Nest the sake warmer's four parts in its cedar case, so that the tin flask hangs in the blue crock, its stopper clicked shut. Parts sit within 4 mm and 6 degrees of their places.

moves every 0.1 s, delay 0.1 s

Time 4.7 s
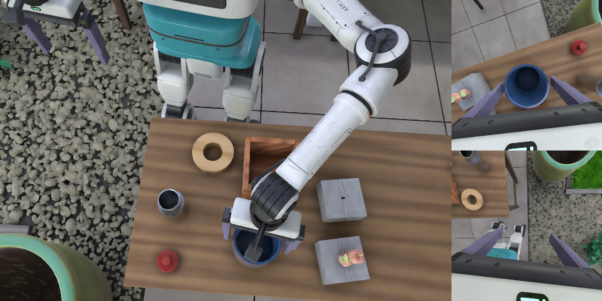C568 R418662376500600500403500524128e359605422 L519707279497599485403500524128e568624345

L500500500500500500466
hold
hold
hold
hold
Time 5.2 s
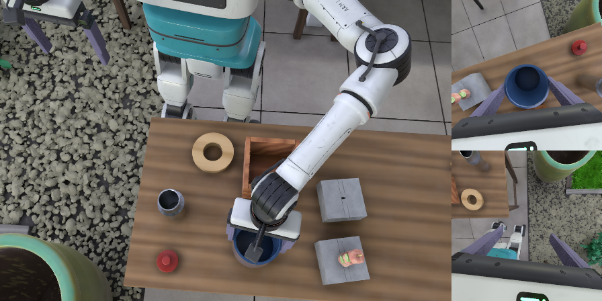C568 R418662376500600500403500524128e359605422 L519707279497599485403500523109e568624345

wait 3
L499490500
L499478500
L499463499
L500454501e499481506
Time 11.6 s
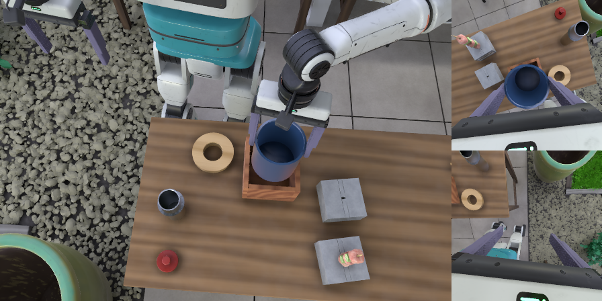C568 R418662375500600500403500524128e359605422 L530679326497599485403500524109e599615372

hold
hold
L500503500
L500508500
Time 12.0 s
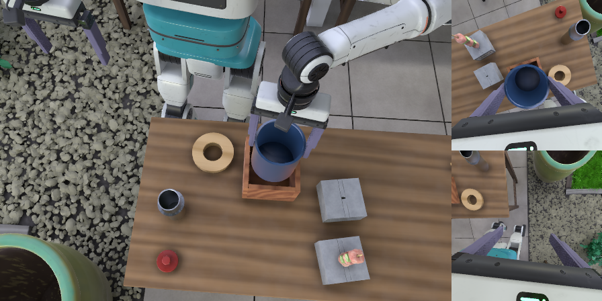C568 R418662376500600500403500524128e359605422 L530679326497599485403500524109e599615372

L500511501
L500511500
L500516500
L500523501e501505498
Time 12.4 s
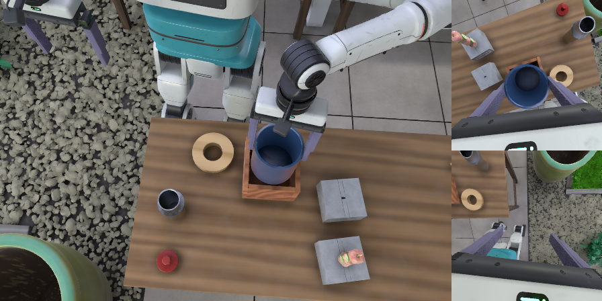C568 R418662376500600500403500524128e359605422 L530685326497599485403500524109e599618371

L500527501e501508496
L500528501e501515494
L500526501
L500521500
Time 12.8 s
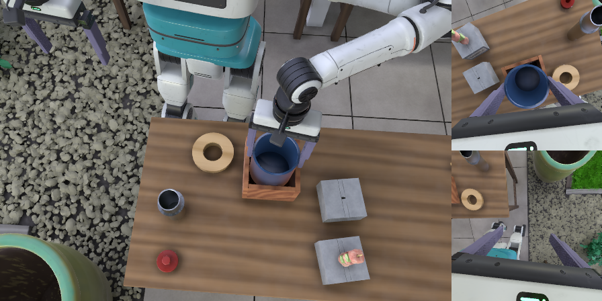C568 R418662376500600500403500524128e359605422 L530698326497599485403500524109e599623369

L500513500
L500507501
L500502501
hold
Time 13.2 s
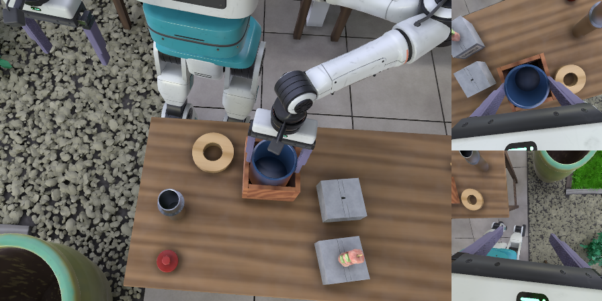C568 R418662376500600500403500524128e359605422 L530704326497599485403500524109e599625368

hold
L499501501500500500519
hold
hold
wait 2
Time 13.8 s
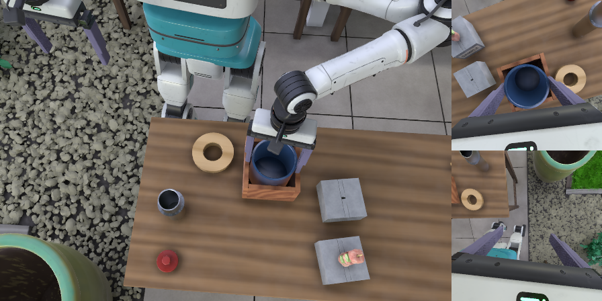C568 R418662376500600500403500524128e359605422 L530704326497599485403500524128e599624368

hold
hold
hold
L501489500
L500477500
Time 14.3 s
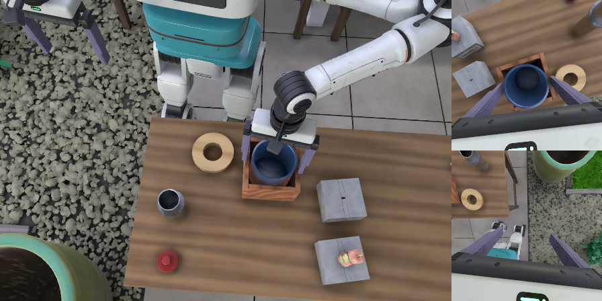C568 R418662376500600500403500524128e359605422 L530702326497599485403500524128e599624368

L498469500500498500500
L495468502501496500500
L490478504501492500500e491485496
L484491507500488500500e486483492
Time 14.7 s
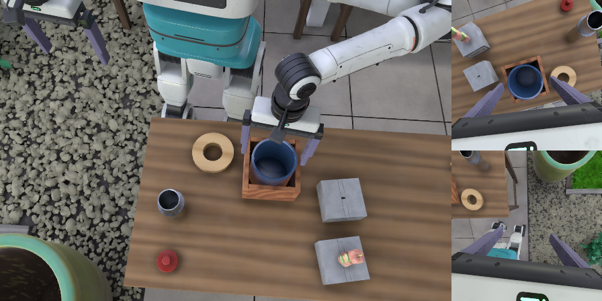C568 R418662376500600500403500524128e359605422 L528690327497599485401500517128e598619368

L479499509500484500500
L477502510500482500500
L476504510500482500500
L476504510500482500500
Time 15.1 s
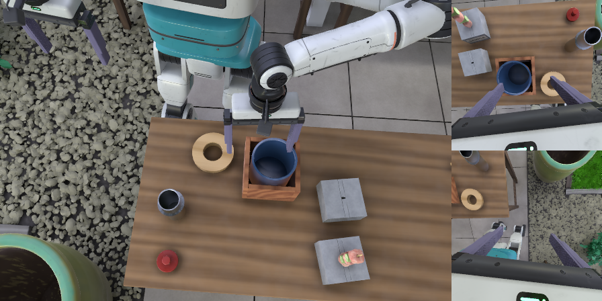C568 R418662376500600500403500524128e359604422 L518691331502599485400500491128e588613362

L476503511500482500500
L476503511500482501500
L476504511500482501500e472488489
L476504510500482501500e470488490
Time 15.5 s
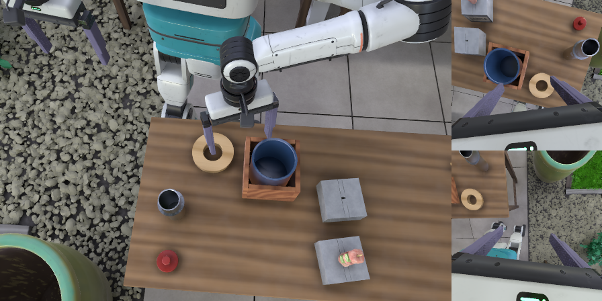C568 R418662376500600500403500524128e359604422 L507692336506599486407500463128e575607356

L476507510500482500500e469491490
L476514511500482501500e468496489
L478526510500483501500e467502487
L481537509500485501500
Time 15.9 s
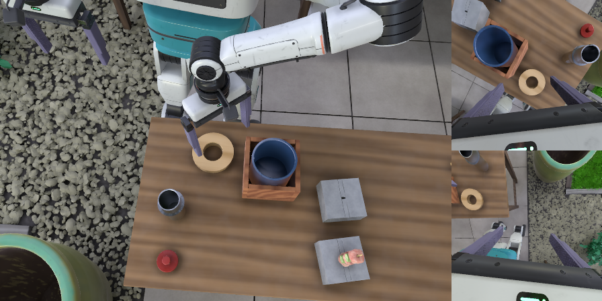C568 R418662376500600500403500524128e359604422 L496701341510599488422500437128e560605350

L487544506500490500500
L492545503500495500500
L496536502500498501500
L499524501500499501500
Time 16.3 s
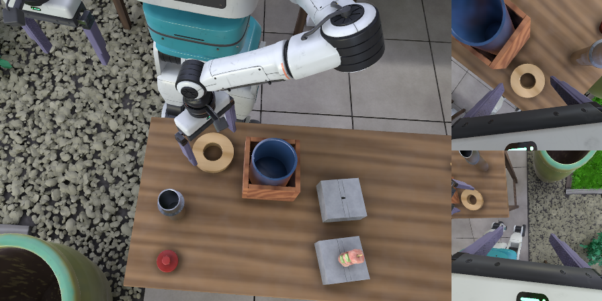C568 R418662376500600500403500524128e359604422 L492717342511599489428501431128e550613344

L500512500
hold
hold
hold
L500506499e497500500
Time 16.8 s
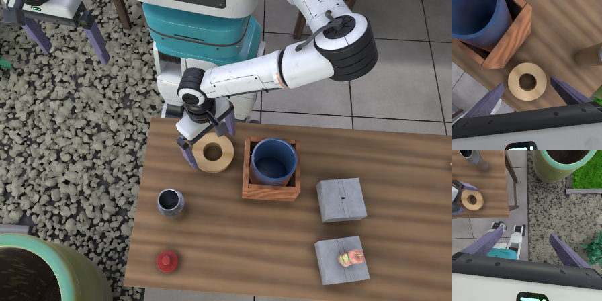C568 R418662376500600500403500524128e359604422 L492721342511599489428500431128e549615343

L500513499
L500516499
L500516500
L500512500
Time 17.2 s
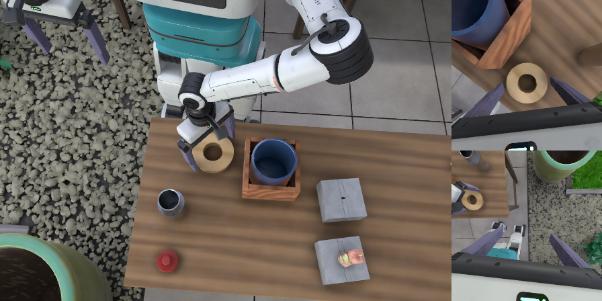C568 R418662376500600500403500524128e359605422 L492726342511599489428500431128e547618342

L500508500
L500504500
hold
L500500500
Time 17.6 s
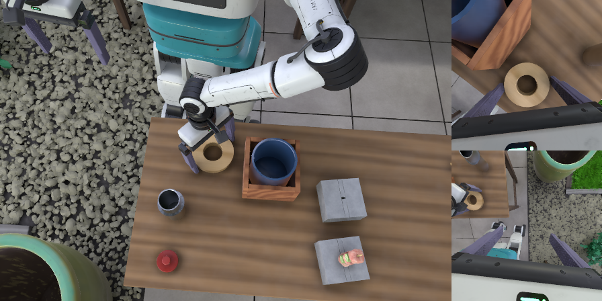C568 R418662376500600500403500524128e359605422 L492729342511599489428500431128e546620341

L500500500500500500473
hold
hold
hold
hold
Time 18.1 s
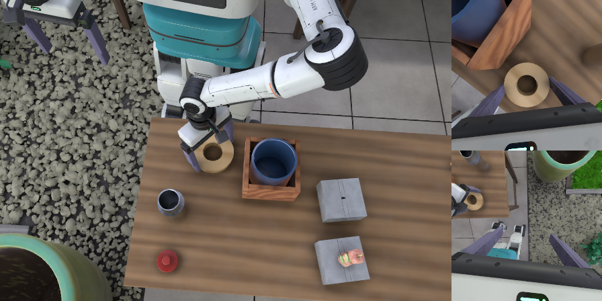C568 R418662376500600500403500524128e359605422 L492729342511599489428500431114e546620341

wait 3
L500490500
L500478500
L500465500
L500456500
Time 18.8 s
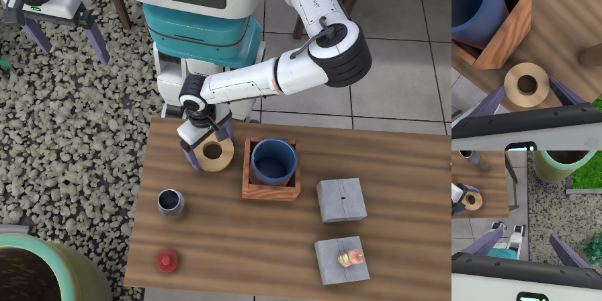C568 R418662376500600500403500524128e359605422 L492723342510599489428500431114e550615343

L501452499e514474513
L503451499500501500500e516475515
L510453496500504500500e523481515
L519458492501507499500e530486516
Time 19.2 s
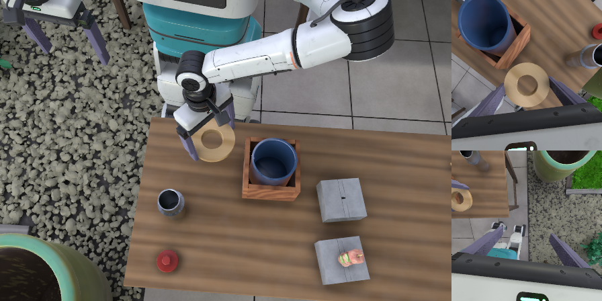C568 R418662376500600500403500524128e359605422 L494701342510599488427499432114e558605350

L529467487501511499500
L537476484500514500500
L543486482499516500500
L545493481500516499500
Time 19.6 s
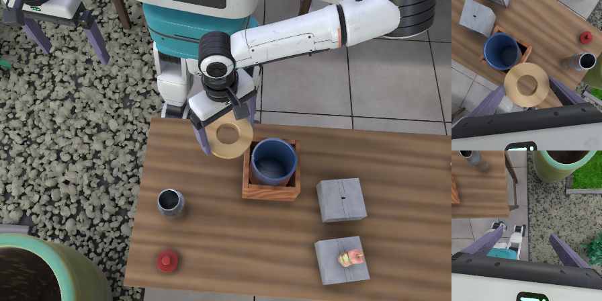C568 R418662376500600500403500524128e359605422 L507688336507599487415499447114e578606358

L544496481500516499500
L541497482500515499500e535517520
L533502486499512499500e525513517
L522508491499508499500
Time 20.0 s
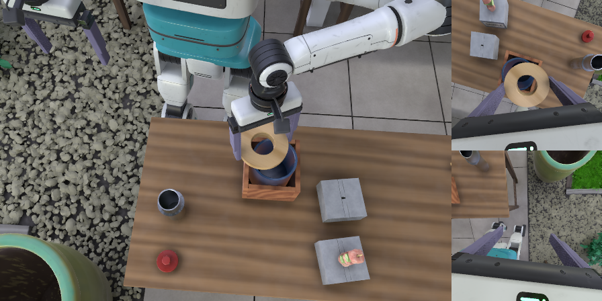C568 R418662376500600500403500524128e359605422 L526686328504599486405499468114e594614367

L511514495500504499500
L503516498
L500511500
hold
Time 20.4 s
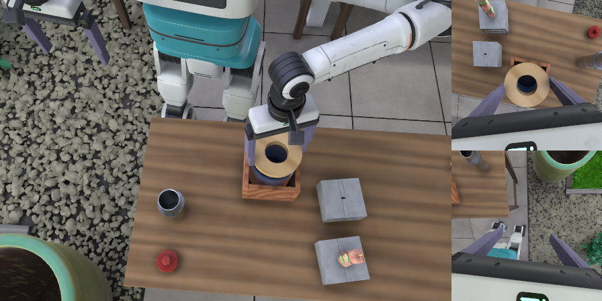C568 R418662376500600500403500524128e359605422 L531692326504599486404500474114e596618367

hold
hold
L499504499
L499508499
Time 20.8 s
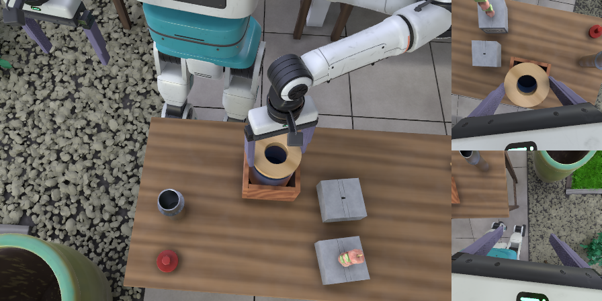C568 R418662376500600500403500524128e359605422 L530693326504599486404500474114e596618367

L500509500
L500508500
L500508500
L500506500
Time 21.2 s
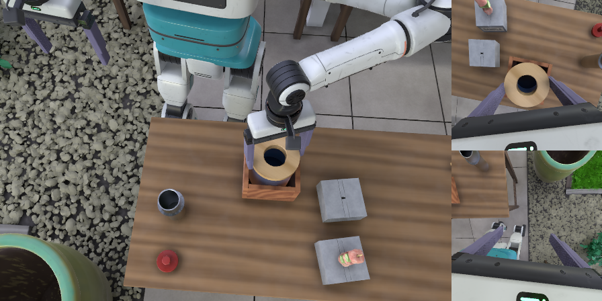C568 R418662376500600500403500524128e359605422 L530697326504599486404500474114e596619366

L500503500
hold
hold
L500501500500500500514
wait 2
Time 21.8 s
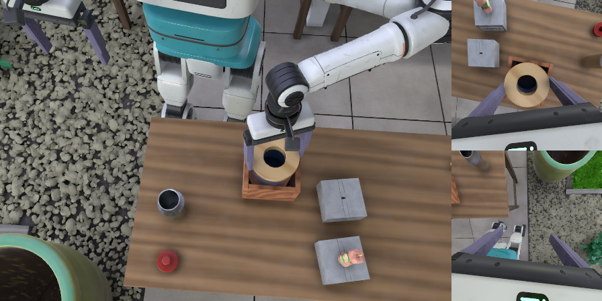C568 R418662376500600500403500524128e359605422 L530698326504599485404500474114e596619366

hold
hold
hold
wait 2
L500489500
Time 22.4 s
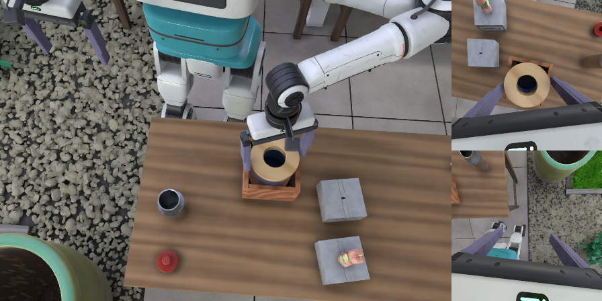C568 R418662376500600500403500524128e359605422 L530698326504599485404500474128e596620366

L498479500500501500460
L492478497500502500460
L484482494500504500460e486485493
L471489488500507500464
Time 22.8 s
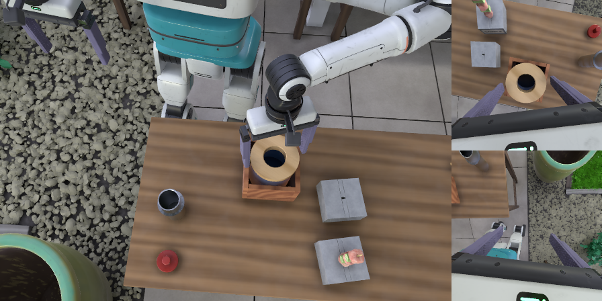C568 R418662376500600500403500524128e359604422 L527689325503599485403500477096e593615365

L460495484500509500500
L455498483500510500500
L453498482500510500500
L453498482500511500500e458494480
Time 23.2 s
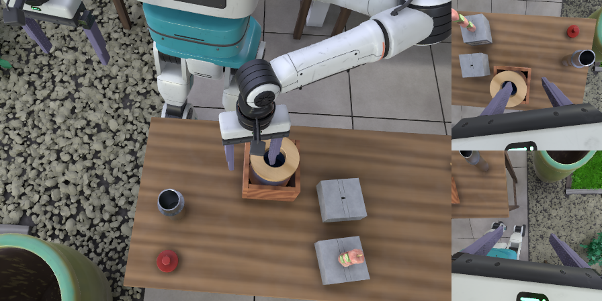C568 R418662376500600500403500524128e359604422 L508687317502599485400501491082e576611354

L453499482500511501500e458496483
L453498481499511501500
L453498482499511501500
L453498482499511501500
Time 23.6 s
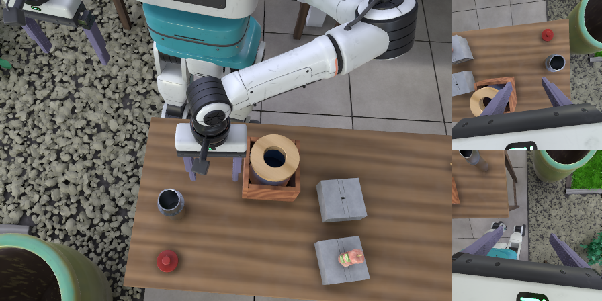C568 R418662376500600500403500524128e359605422 L487687309499599486400501509082e556610347

L454500482499511501500
L461507484499509501500
L470514488499506500500
L483518492499504500500
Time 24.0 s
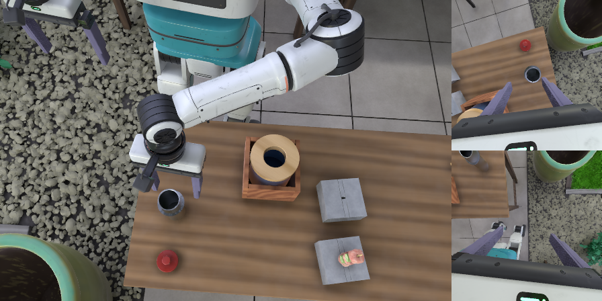C568 R417662376500600500403500524128e359605422 L471689303497599486402500521082e539615343

L494518496
L500511499
L501503500
hold
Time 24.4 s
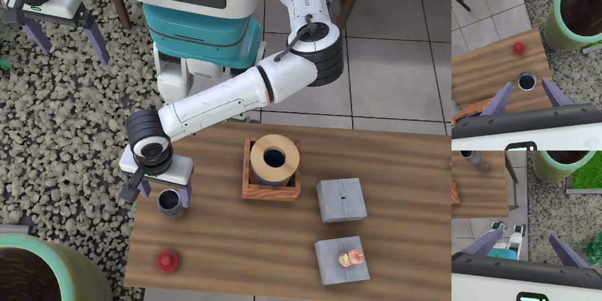C568 R418662376500600500403500524128e359605422 L468695302497599486403501524082e538618342

hold
L500508499e500500500
L500517499
L500522500
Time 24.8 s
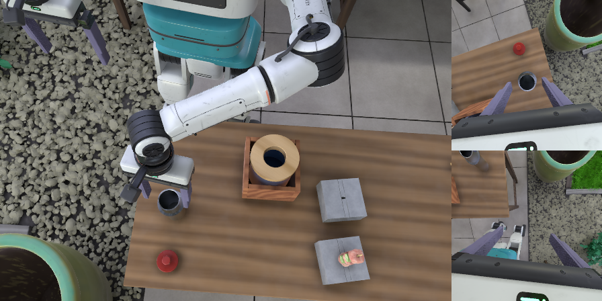C568 R418662376500600500403500524128e359604422 L468698301497599485403500523082e538619342

L500522500
L500516500
L500510500
L501505500
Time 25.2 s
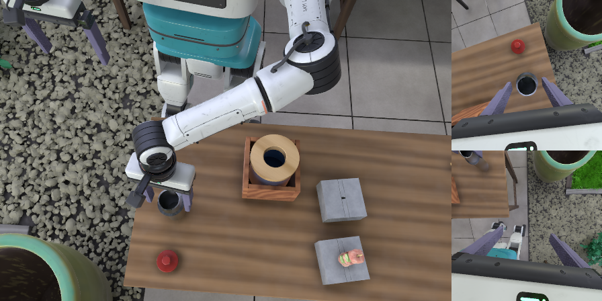C568 R418662376500600500403500524128e359604422 L468705301497599485403500523082e537622340

hold
hold
L500500500500500500460
L499500500500500500460
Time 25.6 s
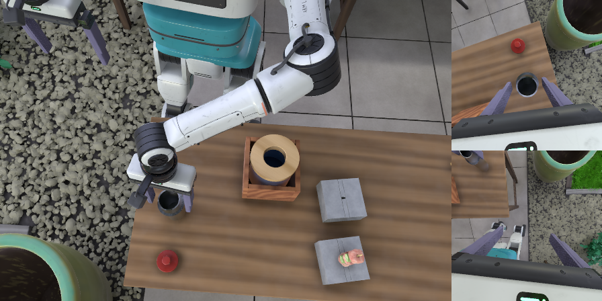C568 R418662376500600500403500524128e359604422 L468706301497599485403500523081e537622340

L499500500500500500460
L500500500500500500464
hold
hold
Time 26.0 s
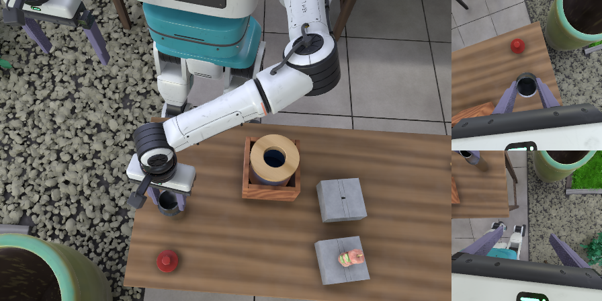C568 R418662376500600500403500524128e359604422 L468706301497599485403500523051e537622340

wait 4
L500489500
L501477500
L503463501
L507454503
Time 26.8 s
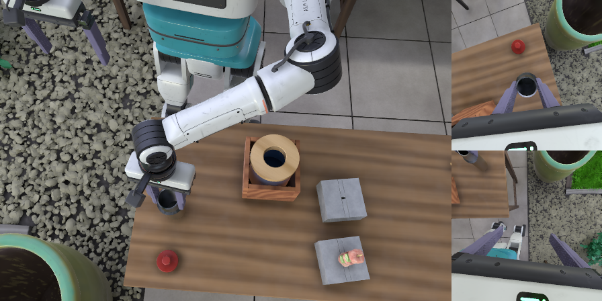C568 R418662376500600500403500524128e359604422 L469697302497599485403500523051e539618342

L513452505
L519454508e521476511
L527460511e527478512
L533465513e534483512
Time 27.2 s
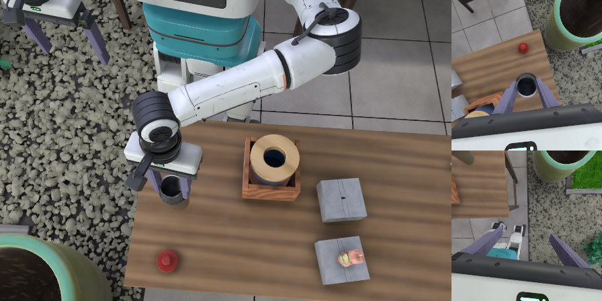C568 R417662376500600500403500524128e359605422 L477677305497599485403500523051e548608346

L539472515e539487513
L543478516e542491515
L545483518e543496517
L545487518501500500500e543500518
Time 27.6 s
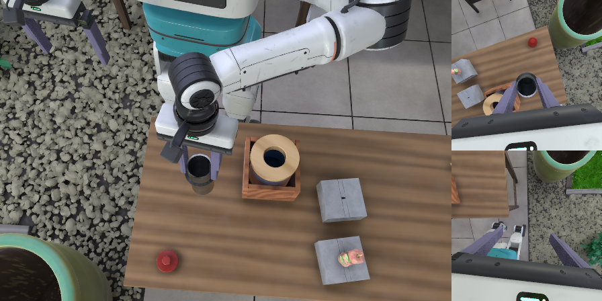C568 R418662376500600500403500524128e359605422 L495667312496599485403500524051e566604353

L546489518e543503520
L547489518
L547489519
L545490518
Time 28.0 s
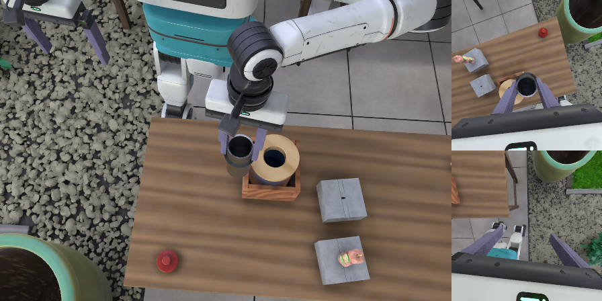C568 R418662376500600500403500524128e359605422 L516662321496599485403499524051e585607363

L540496515
L532502512
L519510507
L508515503e508507505
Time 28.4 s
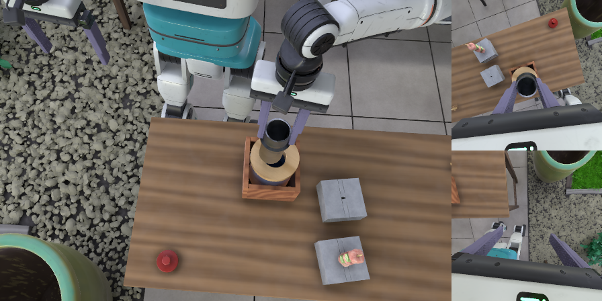C568 R418662376500600500403500524128e359605422 L529662326496599485403500523051e597614370

L502511501e504502503
hold
L500499500
hold
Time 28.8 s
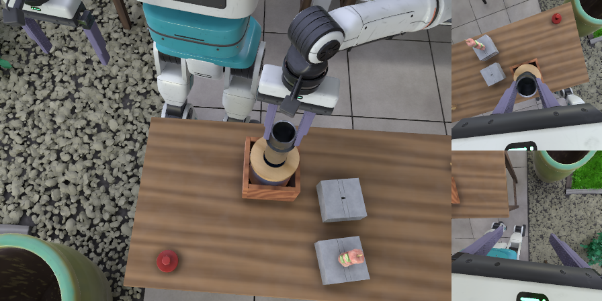C568 R418662376500600500403500524128e359605422 L530666326496599485403500523051e598615371

L500500500
L500504500
L501509500
L501511500
L500512500
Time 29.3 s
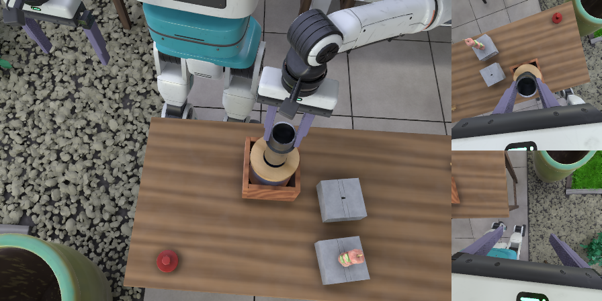C568 R418662376500600500403500524128e359605422 L530669326496599485403500523051e598616370

L500518500
L500524500
L500528501
L500530501
